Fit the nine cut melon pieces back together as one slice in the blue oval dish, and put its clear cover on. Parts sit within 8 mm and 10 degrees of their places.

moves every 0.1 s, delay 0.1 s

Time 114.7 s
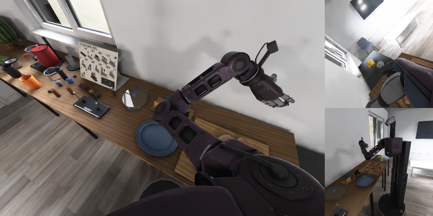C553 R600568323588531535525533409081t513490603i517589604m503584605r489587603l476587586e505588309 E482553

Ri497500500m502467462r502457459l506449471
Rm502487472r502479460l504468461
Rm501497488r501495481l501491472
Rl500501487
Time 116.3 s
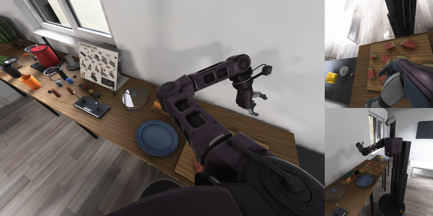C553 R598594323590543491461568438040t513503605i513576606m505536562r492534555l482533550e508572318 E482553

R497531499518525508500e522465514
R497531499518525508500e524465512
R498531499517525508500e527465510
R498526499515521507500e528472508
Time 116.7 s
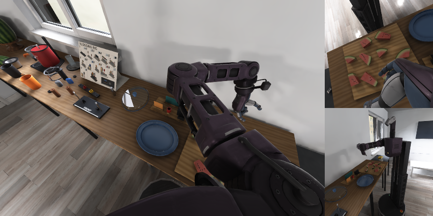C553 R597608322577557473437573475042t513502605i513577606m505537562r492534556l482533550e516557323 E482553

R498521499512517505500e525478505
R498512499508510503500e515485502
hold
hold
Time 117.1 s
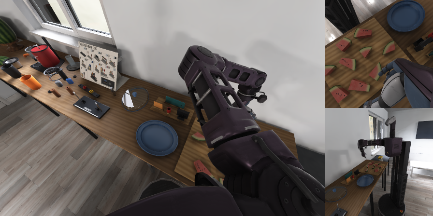C553 R596617322565568466429570504042t513502605i513577606m505537562r492534556l482533550e525547326 E482553

R499498499500500500500
hold
R500500498
hold
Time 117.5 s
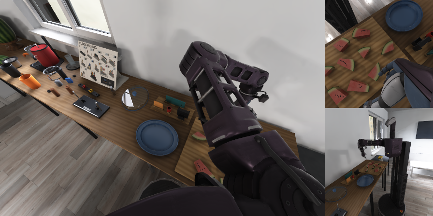C553 R596616322564569466428570505042t513502605i513577606m505537562r492534556l482533550e525546325 E482553

hold
R499499497
R498499497
hold
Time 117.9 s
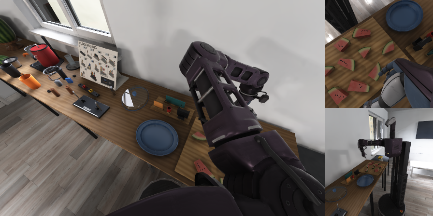C553 R596616322564569466428570505042t513502605i513577606m505537562r492534556l482533550e525546325 E482553

hold
hold
B500500496
B502501485
B505503471
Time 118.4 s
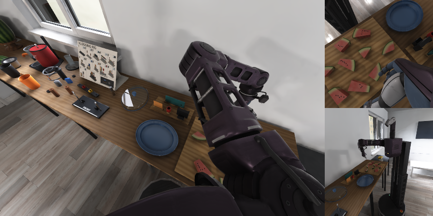C553 R596616322564569466428570505042t513502605i513577606m505537562r492534556l482533550e525546325 E482553

B507504457
B509505445
B510506435
B511507429
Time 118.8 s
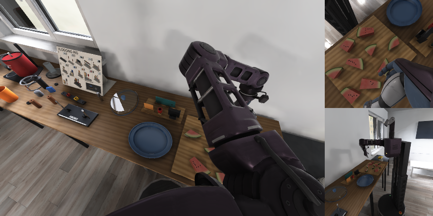C553 R596616322564569466428570505042t513502605i513577606m505537562r492534556l482533550e523546326 E482553

B512507427
B512506426
B511506429
B510505436
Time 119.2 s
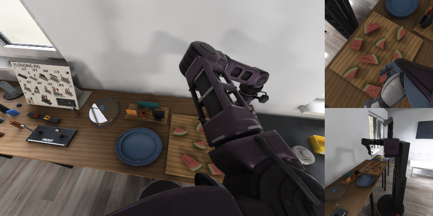C553 R596616322564569466428570505042t513502605i513577606m505537562r492534556l482533550e523546326 E482553

R500499498 B509505445
B507504457
B504503471
B502501485
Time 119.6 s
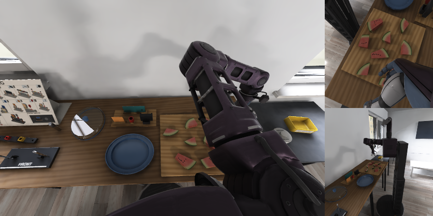C553 R596616322564569466428570505042t513502605i513577606m505537562r492534556l482533550e524546325 E482553

hold
hold
hold
hold
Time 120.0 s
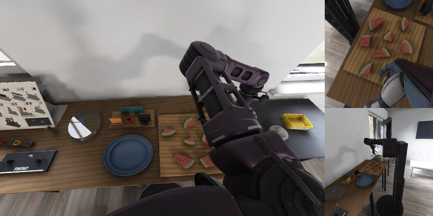C553 R596616322564569466428570505042t513502605i513577606m505537562r492534556l482533550e525546325 E482553

hold
R502500496498499498500
R508501490495497495500
R516501483491494492500
R524500476486491488500
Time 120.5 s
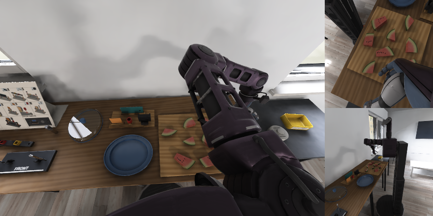C553 R598616319568564465431573500042t513502605i513577606m505537562r492534556l482533550e525548326 E482553

R532498471480488484500e500530499
R537494468475485481500
R542489468470481480500
R544482471466477479500e498553489
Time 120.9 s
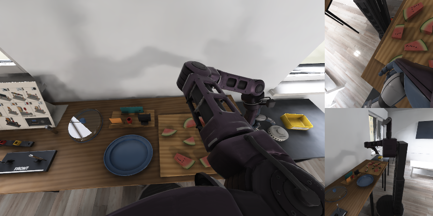C553 R613614308586535464452581466042t513502605i513577606m505537562r492534556l482533550e524560325 E482553

R544476476461473479500e499556484
R541473485457471480500e500559478
R537474496452470482500e502562471
R531479507449469486500
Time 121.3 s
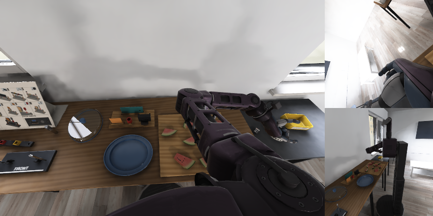C553 R631603301600495492496554416042t513502605i513577606m505536562r492534556l482533550e524581319 E482553

R524487516445468489500
R517499521444469492500
R510514522443472495500e509550448
R505528518443475498500
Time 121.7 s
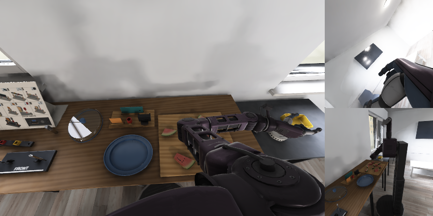C553 R641600310591495541539480410042t513502605i513577606m505537562r492534556l482533550e526606303 E482553

R502539511444479500500
R500546502445482501500
R500550492448485503500
R500549482452489503500
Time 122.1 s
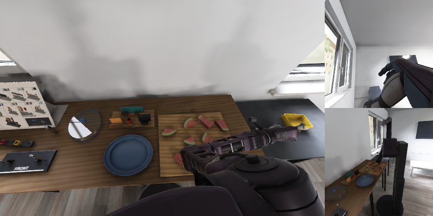C553 R641618314577535554559428463042t513502605i513577606m505536562r492534556l482533550e530621281 E482553

R500545476457492503500
R500539473463494503500e509510458
R500531474470496503500e509506464
R500523476477498502500e507503472
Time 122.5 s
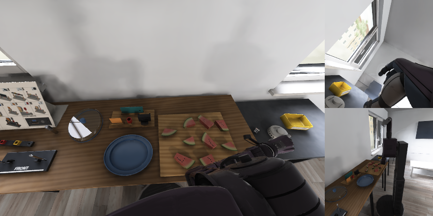C553 R642636304570564532563424515042t513502605i513577606m505536562r492534556l482533550e534627262 E482553

R500515483484499501500
R499508491492499501500
R499502497
R499499500500500500500
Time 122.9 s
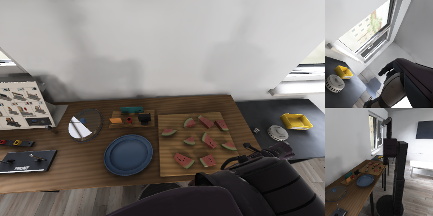C553 R642642297568570521564429530042t513502605i513577606m505537562r492534556l482533550e536628254 E482553

hold
hold
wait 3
R498499502
hold
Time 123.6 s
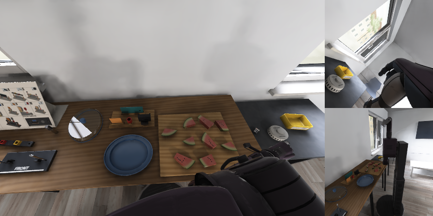C553 R642642297568570521564429530042t513502605i513577606m505537562r492534556l482533550e536628254 E482553

hold
hold
R495492501501494504500
R488485502501488509500e518500455
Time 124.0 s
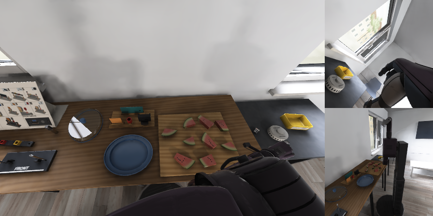C553 R642642298568570521564429530042t513502605i513577606m505537562r492534556l482533550e536628254 E482553

R478484504501481514500e530493431
R469489505502476517500e540483422
R464494507501474519500e545473427
R462497508499473520500e547467439
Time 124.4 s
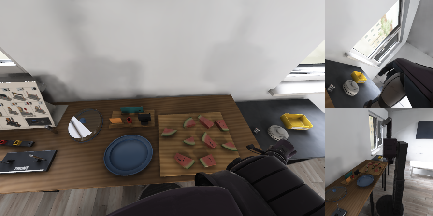C553 R634637300549580536566440544042t513502605i513577606m505537562r492534556l482533550e547625231 E482553

R462499509497473520500
R462500509496472519500
R463503509494473519500
R463507509492473519500e551460488
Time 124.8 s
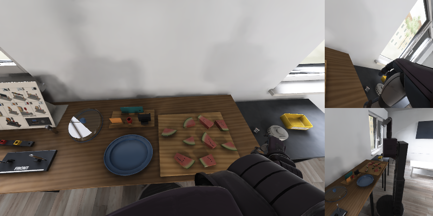C553 R618636304511589544559459570042t513502605i513577606m505537562r492534556l482533550e565611211 E482553

R465513509491473518500e546467503
R469519509491473517500e536481515
R476527508489474516500e530492527
R482531507489475514500
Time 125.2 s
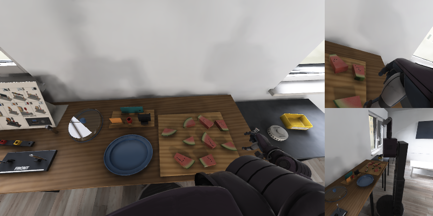C553 R602642306473592529536481592042t513502605i513577606m505536562r492534556l482533550e583599210 E482553

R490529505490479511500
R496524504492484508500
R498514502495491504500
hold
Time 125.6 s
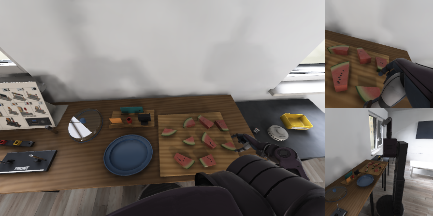C553 R597654307452588505508499600042t513502605i513577606m505537562r492534556l482533550e591599223 E482553

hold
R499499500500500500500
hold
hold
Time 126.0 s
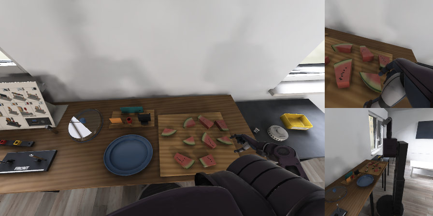C553 R597655307451587502505500600042t513502605i513577606m505536562r492534556l482533550e592599225 E482553

hold
R496494506
R494490513
R490492523
